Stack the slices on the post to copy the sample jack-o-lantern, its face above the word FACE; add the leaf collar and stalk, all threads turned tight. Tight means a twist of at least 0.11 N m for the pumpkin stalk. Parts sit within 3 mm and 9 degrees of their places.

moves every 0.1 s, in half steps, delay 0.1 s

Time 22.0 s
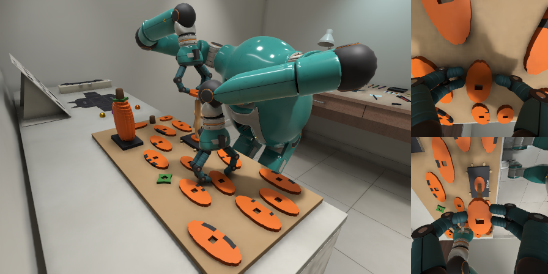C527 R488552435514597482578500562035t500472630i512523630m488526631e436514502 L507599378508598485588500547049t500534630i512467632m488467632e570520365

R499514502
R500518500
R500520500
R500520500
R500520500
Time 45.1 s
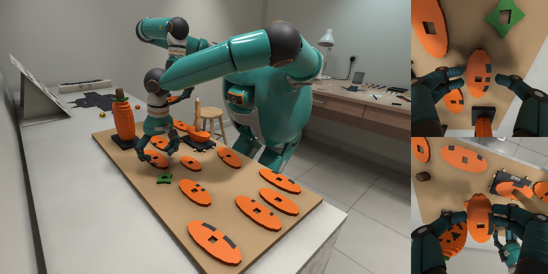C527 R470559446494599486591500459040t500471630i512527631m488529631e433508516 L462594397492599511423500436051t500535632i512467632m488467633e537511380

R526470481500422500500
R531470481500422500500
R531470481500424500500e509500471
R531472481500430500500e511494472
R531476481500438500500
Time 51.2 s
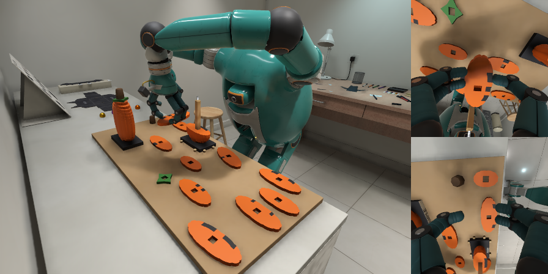C527 R456576477500600499578500563051t500466631i512533632m488534633e429520547 L470566408508599509427500569041t500529630i512473630m488470631e537504383

L517464530501582498500e493482515
L520468533500580500500
L521470536500580500500
L522472539498580499500
L525476542498580499500
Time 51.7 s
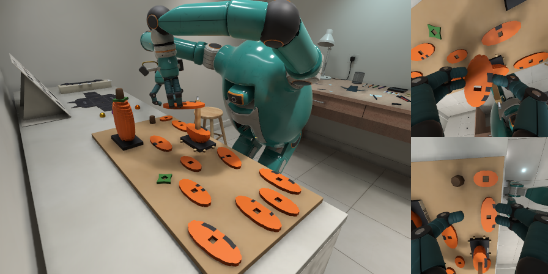C527 R456576477500600499578500563051t500466631i512533632m488534633e429520547 L476557417513599501495500600041t500529630i512473630m488470631e536500386

L526478545501580498500
L528480548501580498500e498488508
L529484547500574500500e500484509
L529488547500566500500
L526496543501554498500
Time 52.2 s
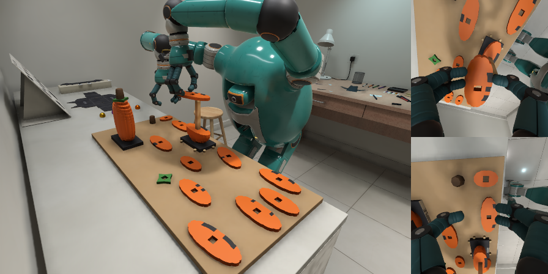C527 R456576477500600499578500563051t500466631i512533632m488534633e429520547 L482552428510599492557500582041t500529630i512473630m488470631e536498387

L522500539501542498500
L517506530500526500500t500488495
L514508522500512500500
L508506512501504498500
hold
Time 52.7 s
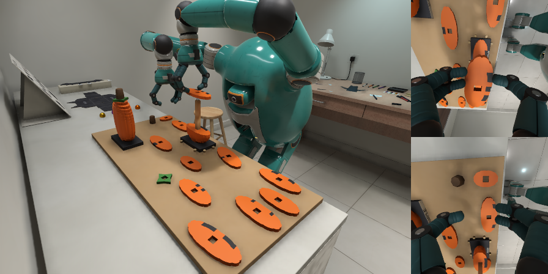C527 R456576477500600499578500563051t500466631i512533632m488534633e429520547 L488553436508599490577500563041t500529630i512473630m488470631e534497389

L500500500
hold
hold
L499500502500496500500
L497500501499492502500
L497500501499492502500
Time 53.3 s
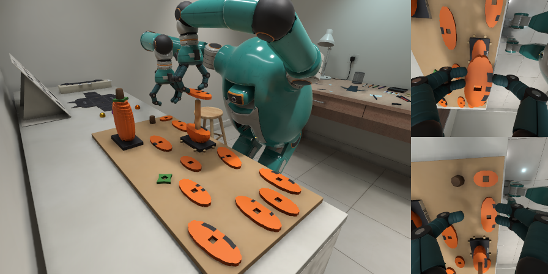C527 R456576477500600499578500563051t500466631i512533632m488534633e429520547 L488553436509599490577499564041t500529630i512473630m488470631e534498389

L500500500500494500500
L500506500
L500514500500498500500
L500520500
L500522500
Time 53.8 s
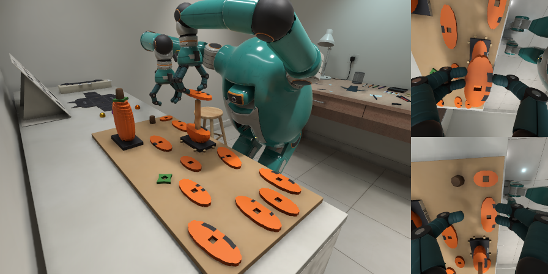C527 R456576477500600499578500563051t500466631i512533632m488534633e429520547 L487555437509599490573500568041t500529630i512473630m488470631e533499388

L500520500
L500518500
L500524500
L500536500e497510497
L500550500
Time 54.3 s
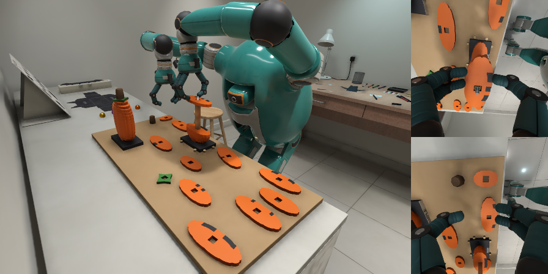C527 R456576477500600499578500563051t500466631i512533632m488534633e429520547 L487562437509599490573500568041t500529630i512473630m488470631e532501388

L500560500
L500566500
L498566499
L498558499498500499500
L500548500496500498500
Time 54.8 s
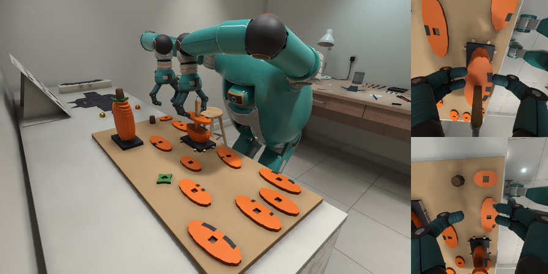C527 R456576477500600499578500563051t500466631i512533632m488534633e429520547 L487578437509599490573500568041t500529630i512473630m488470631e529510386

L500532500
L500520500498500499500
L500510500
hold
hold
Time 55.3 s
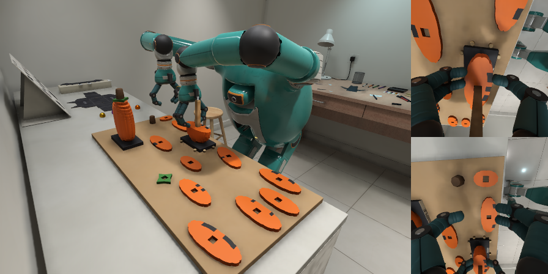C527 R456576477500600499578500563051t500466631i512533632m488534633e429520547 L487584437510599488573500568041t500529630i512473630m488470631e528513387

R504502495500506500500 L500504500t500494497i500504499m500505498
R510504493500516500500 Lt500500501i500501500m500501500
R515506491501530498500 Lt500502500i500499500m500498500
R516506490501544498500 L500500500t500503500i500497500m500497502
R518508489498560499500 L494490504t500505501i500495501m500495505e496488509
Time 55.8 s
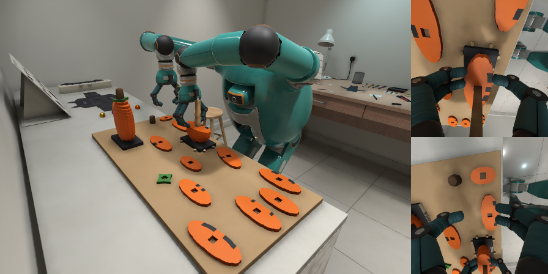C527 R459577476501600500587500549051t500466631i512533632m488534633e428520544 L487585437510599488573500568042t500530630i512473630m488469631e528513387

R521510488498572499500e498496486 L483478503501496498500m500497504
R521510488498578499500e498496481 L460474490502482501500t500503502i500496502m500499500
R517508486497580501500e498498479 L444478469501464503500t500501501m500501498
R517510486497582501500e498500479 L451492433501444503500m500501498
R518510489496582500500e499498482 L472502403503430503500
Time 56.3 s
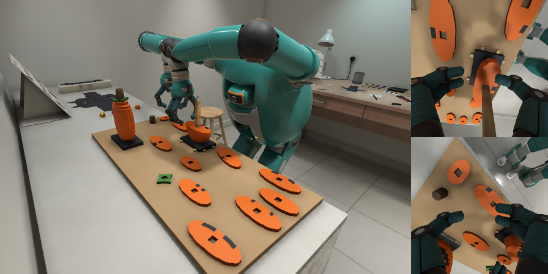C527 R464580472499600498598500482051t500466631i512533632m488534633e428520538 L478580433512599491559500581051t500535632i512467632m488466633e527511388

R518508489497582501500e499498478 L493506391503424503500
R518506489497582501500e502494472 L508506393500420504500
R518506489497582501500 L515506401500420504500
R518508491497582501500 L520508405500422504500
R517510488499582502500 L523508407498420504500
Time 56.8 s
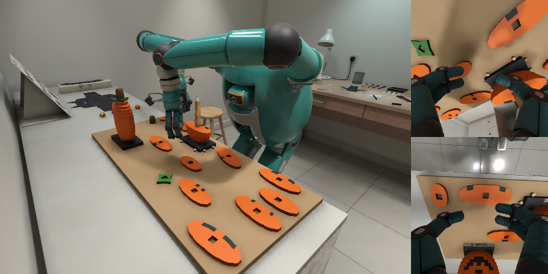C527 R468581469496600496564500423051t500466631i512533632m488534633e428519533 L477581408512599501497500600051t500535632i512467632m488466633e538512379

R517510488499582502500 L523506412497420505500
R517510488499582502500e504494462 L524506414497420505500
R517510488499580502500 L526506415498420504500
R516512490501578503500 L526506415497420503500e545498483
R515514491502574501500 L526506415497420501500e543492489
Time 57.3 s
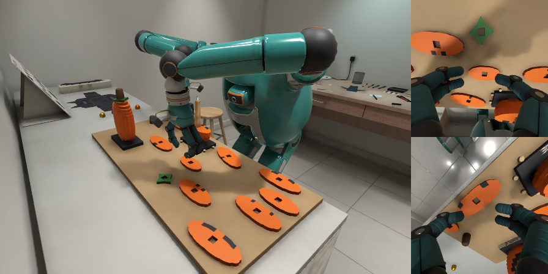C527 R473584466492600501487500401051t500466631i512533632m488534633e429519520 L484583381505600506424500565051t500535632i512467632m488466633e556513370

R512516492502566501500 L526506415497420503500
R510516493501560503500 L529506414496420500500
R508514493499552502500 L530504412496420500500
R507516494500542500500 L530508411496420500500
R503514497502534501500 L533510405496420500500
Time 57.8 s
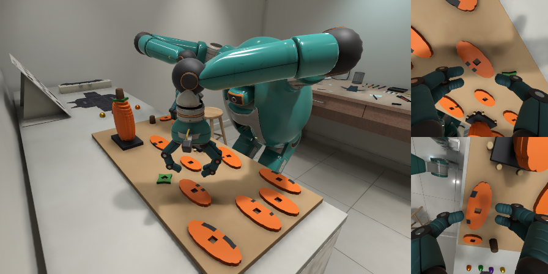C527 R476588464492600506439500421051t500466631i512533632m488534633e430520515 L491585360500600504400500503051t500535632i512467632m488466633e563513368

R503512499502528501500e502502492 L535512401496422500500
R503512499500518500500e503498495 L535514401496428498500
R501510498500510500500 L533518405496436498500
R500506500 L525522421498450499500
L520524437498466499500
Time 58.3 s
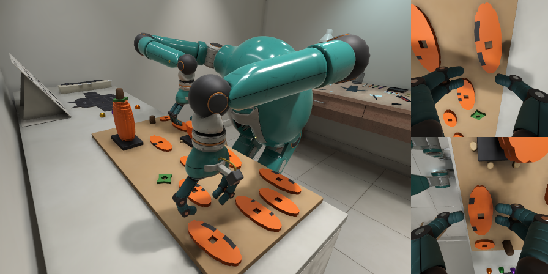C527 R476592463493599509422500437051t500466631i512533632m488534633e430522513 L500589332500600501425500434051t500535632i512467632m488466633e565518366

L511522461498484499500
L507520481
L502512492
hold
hold
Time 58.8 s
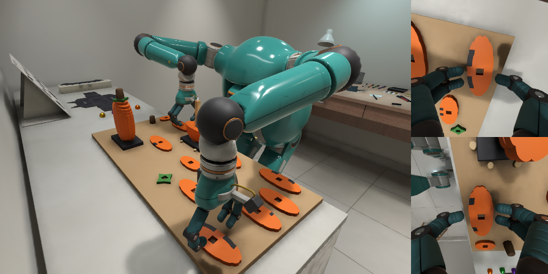C527 R476592464493599509422500437051t500466631i512533632m488534633e430522513 L503594324500600500432500426051t500535632i512467632m488466633e563522366

hold
R498514499 L500500500
R496528498
R498530499
R500522500
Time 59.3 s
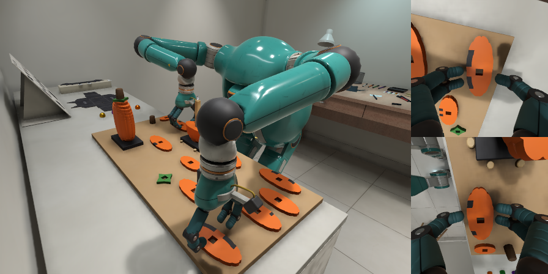C527 R476596463493599509422500437051t500466631i512533632m488534633e430524512 L503594324500600500432500427051t500535632i512467632m488466633e563521366

R500512500
hold
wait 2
Rt500505498i500495498m500495498
hold
Rm500495498
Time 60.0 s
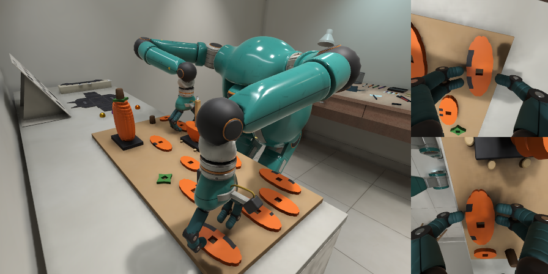C527 R476598463493599509422500437047t500468631i512531632m488532632e430525512 L503594324500600500432500427051t500535632i512467632m488466633e563521366

Rt500497501i500495500m500501500
Rt500497501i500495500
Rt500504500i500500499m500499500
Rt500509498i500499499m500496499
hold
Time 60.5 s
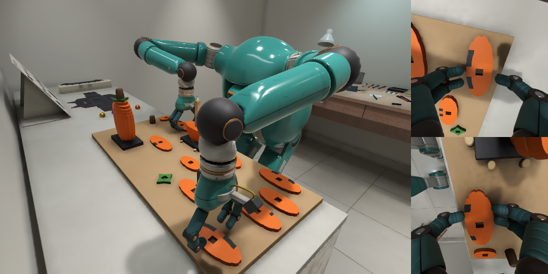C527 R476598463493599509422500437044t500468631i512527631m488531631e430525512 L503594324500600500432500427051t500535632i512467632m488466633e563521366

Rt500506498i500497499
hold
hold
R500498500m500496499
R498496499
R498492499t500506497i500495498m500495498
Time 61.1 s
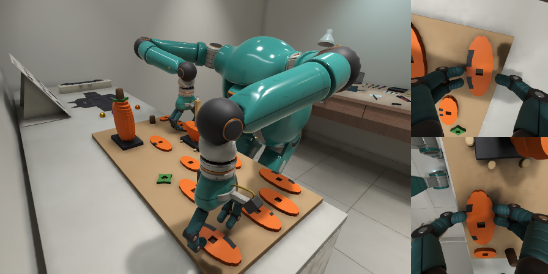C527 R476597463493599509422500437042t500471630i512528630m488531631e430525512 L503594324500600500432500427051t500535632i512467632m488466633e563521366

R500488500
R500484500t500507497m500494498
R501476498
R502466496t500509497i500494498m500493498
R503448493
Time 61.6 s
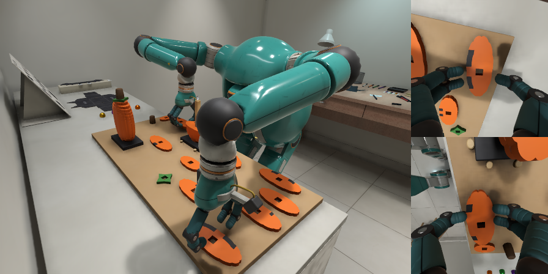C527 R476591463493599508423500437042t500471630i512528630m488531631e430522513 L503594324500600500432500427051t500535632i512467632m488466633e563521366

R505428489
R508410482t500510496i500492498m500491497
R512394475e519440487
R515384467t500511495i500492497e526432481
R519382463
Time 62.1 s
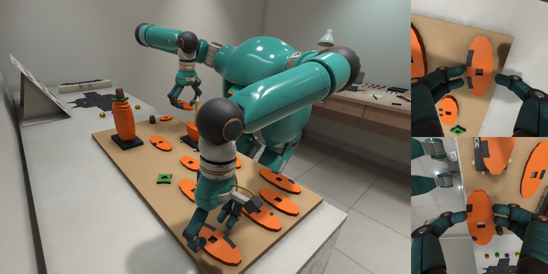C527 R479566457494599508423500437042t500471630i512528631m488531631e435508510 L503594324500600500432500427051t500535632i512467632m488466633e563522366

R528400449t500512495i500491497m500490497
R539432425499500502500
R546462411
R547480409
R541494420
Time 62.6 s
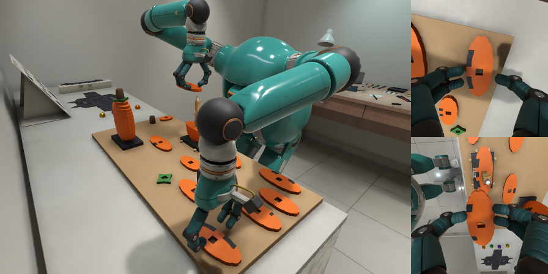C527 R489549438493599509423500437042t500471631i512528631m488531631e447500492 L503594324500600500432500427051t500535632i512467632m488466633e563522366

R533506438
R523512455
R515514472
R509510485
R503504495
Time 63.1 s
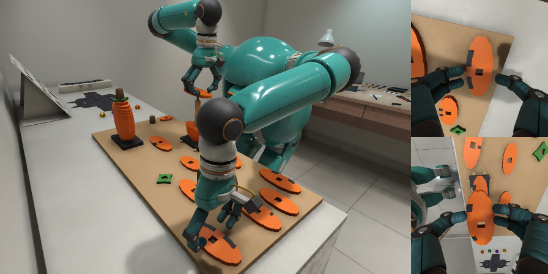C527 R495551427493599508423500437042t500471631i512528631m488531631e455501482 L503594324500600500432500427051t500535632i512467632m488466633e563522366

hold
hold
R500500500498504499500e498496504
R501502498498506499500e500492504
R503508499
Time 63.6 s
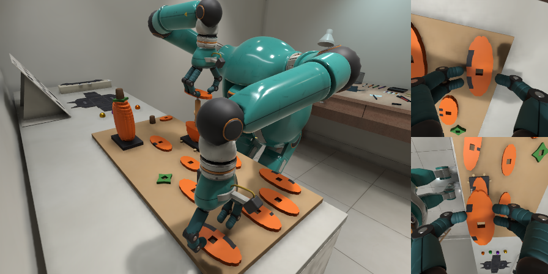C527 R495551427494600507421500438042t500471631i512528631m488531631e455500482 L503594324500600500432500427051t500535632i512467632m488466633e563521366

R502514501
R500520500
R500520500
R500520500
R500518500
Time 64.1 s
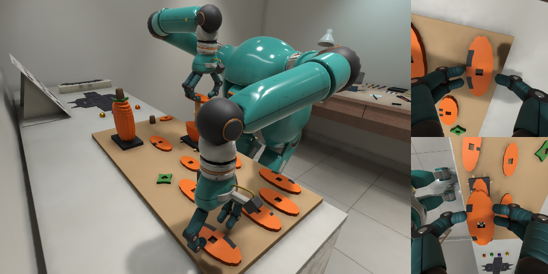C527 R496555427494600507421500439042t500471631i512528631m488531631e454502482 L503594324500600500432500427051t500535632i512467632m488466633e563522366

R500524500
R500532500
R502546501
R501556503
R499560502
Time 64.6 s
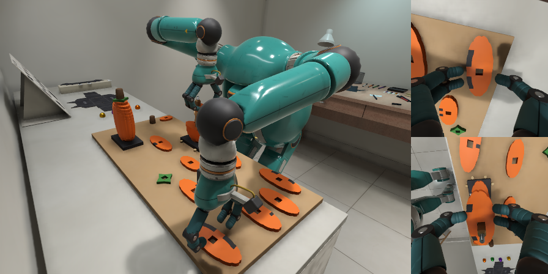C527 R496565427494600508421500439042t500471631i512528631m488531631e453506481 L503594324500600500432500427051t500535632i512467632m488466633e563521366

R500560500
R502554501
R502542501
R502528501499500497500e496510498
R500520500
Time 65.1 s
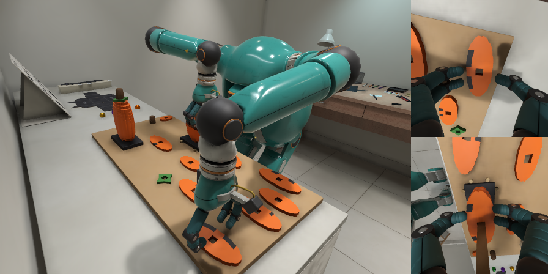C527 R495578426494600507421500439042t500471631i512528631m488531631e451514479 L503594324500600500432500427051t500535632i512467632m488466633e563521366

R500510500500500500500
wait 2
R501502503t500506497i500495498m500494498
Rt500499500i500499500m500499500
Rt500498500i500501500m500502500
R502500501t500497500i500503500m500503502
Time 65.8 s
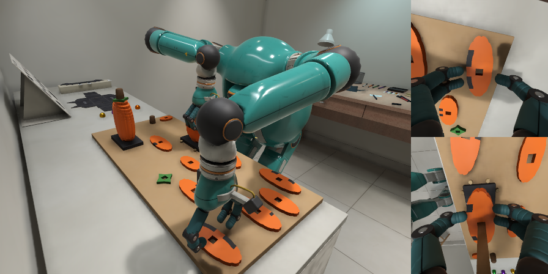C527 R495580426494600507421500439042t500471630i512528631m488531631e451515479 L503594324500600500432500427051t500535632i512467632m488466633e563522366

R503490495t500495501i500505501m500505504
R501478483
R491470463t500497502i500503502m500501502
R473468448t500499501m500498499
R442478440
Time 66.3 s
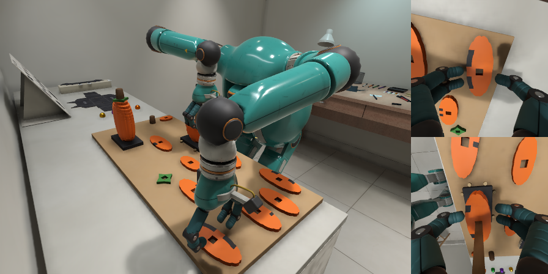C527 R494575421494600508421500439052t500466632i512533632m488536635e454514477 L503594324500600500432500427051t500535632i512467632m488466633e563522366

R415494441498500499500m500498498
R400514469e481514513
R402530503497498501500
R417538528
R437542541
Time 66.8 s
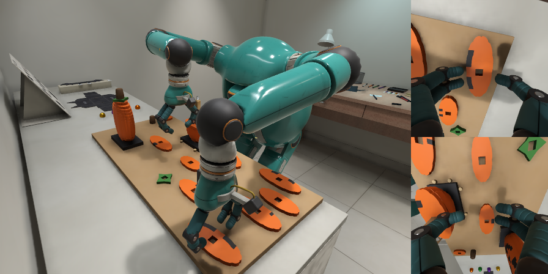C527 R471578414495600507421500438051t500466632i512534633m488533633e448518482 L503594324500600500432500427051t500535632i512467632m488466633e563522366

R454542543
R467542538
R480538524
R487536514 L500500500500498500500
R493528506
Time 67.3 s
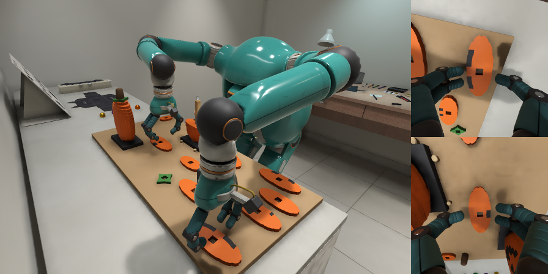C527 R461589423495600506421500438051t500466632i512534633m488533633e440524490 L503594324500600500432500426051t500535632i512467632m488466633e563522366

R499518502e499502502
hold
hold
R500500500
hold
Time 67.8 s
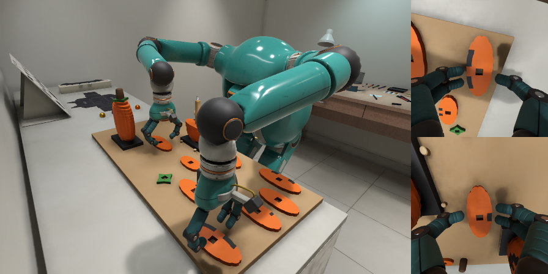C527 R461592423495600506421500438051t500466632i512534633m488533633e440524490 L503594324500600500433500426051t500535632i512467632m488466633e563521366

hold
R501512503
R501524503
R501528503
R500520500
R500510500
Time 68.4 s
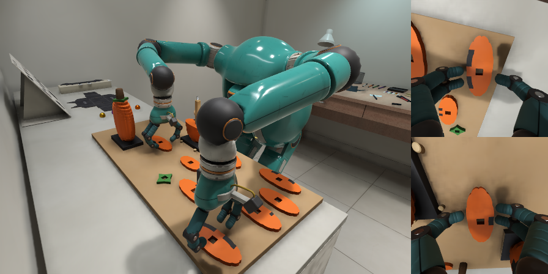C527 R461596424495600506421500438051t500466632i512534633m488533633e440526490 L503594324500600500433500426051t500535632i512467632m488466633e563521366

R500504500
hold
hold
Rt500503498i500496498m500496498
Rt500504498i500495498m500495498
Rt500504498i500495498
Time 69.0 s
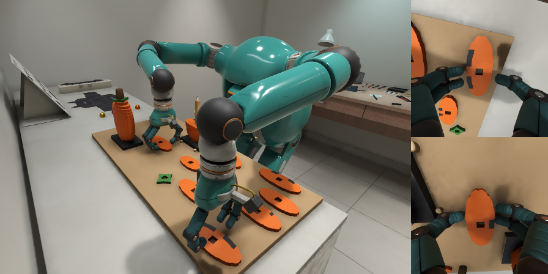C527 R461597424495600506421500438046t500468631i512531631m488531631e440527490 L503594324500600500433500426051t500535632i512467632m488466633e563521366

Ri500496499m500501500
Rt500497501i500495500
Ri500495500
Rt500503499i500496499m500494499
Rt500506497i500497499m500493498
Rt500507497
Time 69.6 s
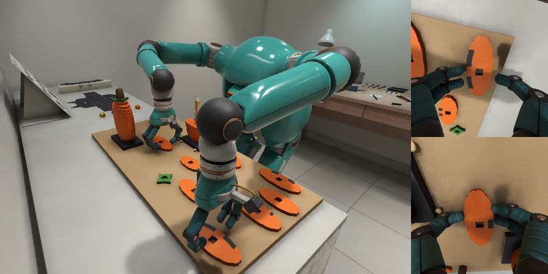C527 R461597424495600506421500438043t500467630i512526631m488529631e440527490 L503594324500600500433500426051t500535632i512467632m488466633e563521366

Rt500505498m500496499
hold
R500500500t500506498i500497499m500495499
R500496500
R500494500
R500490500t500507498i500496499m500494499
R500486500
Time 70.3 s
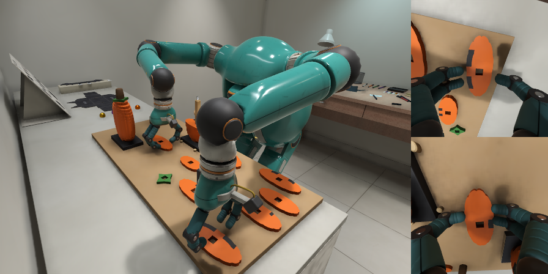C527 R461596424495600506421500438042t500468630i512526631m488529631e440526490 L503594324500600500433500426051t500535632i512467632m488466633e563521366

R500482500501498498500t500508497i500494498m500493498
R500474500501490498500
R501466498500480500500t500509497i500493498m500491497
R506460501500464500500
R509456504500448500500t500510496i500492497e498476508
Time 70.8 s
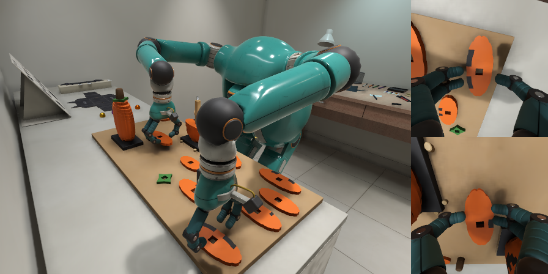C527 R461589424495600506429500430042t500469630i512527631m488529631e440523491 L503594324500600500433500426051t500535632i512467632m488466633e563521366

R510452507500434500500e499472511 Le501498498
R510452507500424500500t500511496i500491497m500490496e499472513
R512452503500420500500
R511458505500420500500t500512495i500490496m500489496
R509458504500420500500
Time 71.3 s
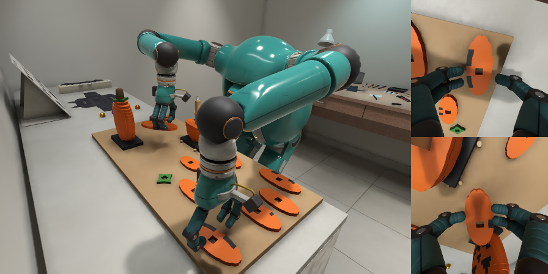C527 R464578425492600502480500402042t500469630i512526631m488529631e440517493 L503594324500600500433500426051t500535632i512467632m488466633e563521366

R508458506500420500500
R510460507502420501500
R513460506502418501500e499486511
R513462506500418500500e499482513
R515462507500420500500
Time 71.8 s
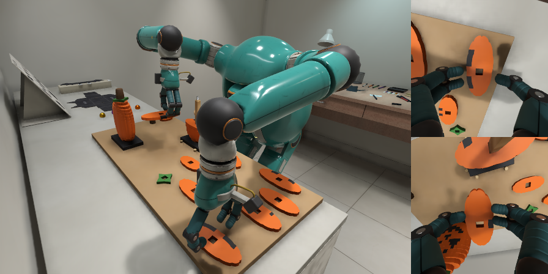C527 R467566427493600495559500419042t500469630i512526631m488529631e438513497 L503594324500600500433500426051t500535632i512467632m488466633e563521366

R516464508500420500500
R518462508500420500500
R521466512502420501500
R525468512502420501500
R531470514501418498500e503494499
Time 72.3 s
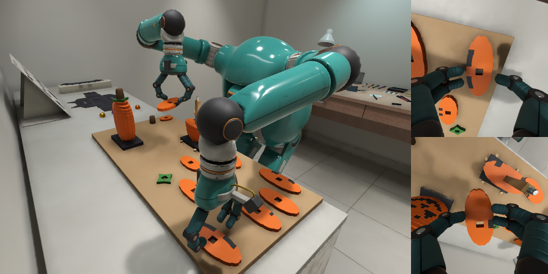C527 R471557429498600492596500474042t500469630i512526631m488529631e438512498 L503594324500600500433500426051t500535632i512467632m488466633e563521366

R533472515501420498500e503494497
R536476517500426500500e504494495
R538482518500434500500
R534492518500444500500
R530500516500456500500
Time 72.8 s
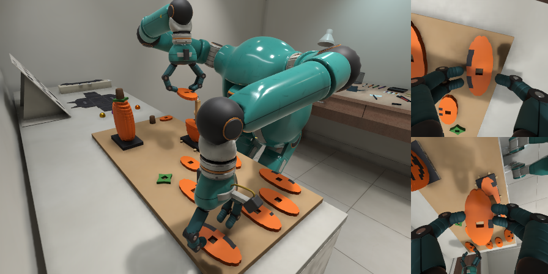C527 R481550433503600493590500543042t500469630i512526631m488529631e439511498 L503594324500600500433500426051t500535632i512467632m488466633e563521366

R527506513500474500500
R520508509500488500500
R511506505
R504502502501498498500
hold
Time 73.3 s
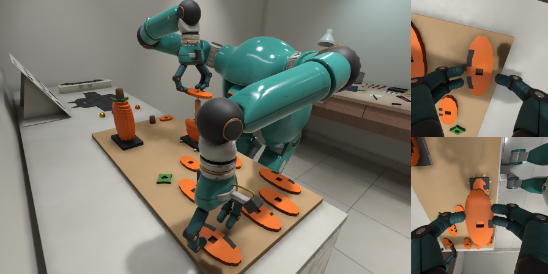C527 R487551436505600494578500563042t500469630i512526631m488529631e439512496 L503594324500600500433500426051t500535632i512467632m488466633e563521366

hold
R502500501500502500500
R501502503499504502500
R501506503
R502514501500502500500
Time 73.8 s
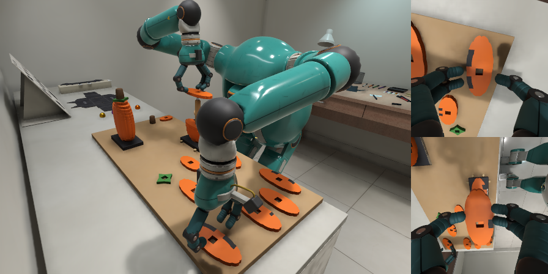C527 R487551436504600494579500562042t500469630i512526631m488529631e439513496 L503594324500600500433500426051t500535632i512467632m488466633e563521366

R500520500
R500520500
R500518500
R500518500
R500524500
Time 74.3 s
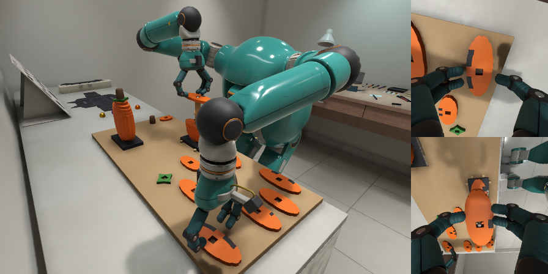C527 R487556436505600494579500561042t500469630i512526631m488529631e438515496 L503594324500600500433500426051t500535632i512467632m488466633e563521366

R500530500
R500540500
R502550501
R502556501e495524502
R500554500
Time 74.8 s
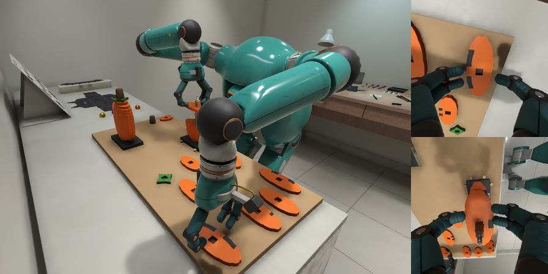C527 R487567436505600494579500561042t500469630i512526631m488529631e437522496 L503594324500600500433500426051t500535632i512467632m488466633e563521366

R499546502
R501538503
R500526500
R500518500
hold
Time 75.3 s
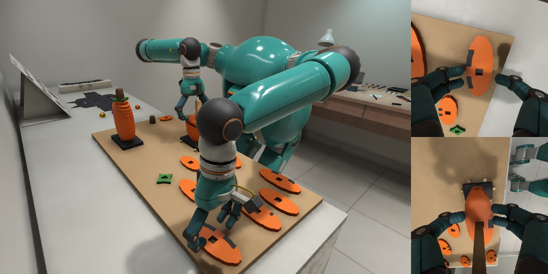C527 R487577436505600494579500561042t500469630i512526631m488529631e436527497 L503594324500600500433500426051t500535632i512467632m488466633e563521366

hold
hold
R502502501t500509496i500493497m500492497
Rt500503499i500497499m500497499
Rt500499501i500501500m500501500
R500498500t500499502i500503500m500503500
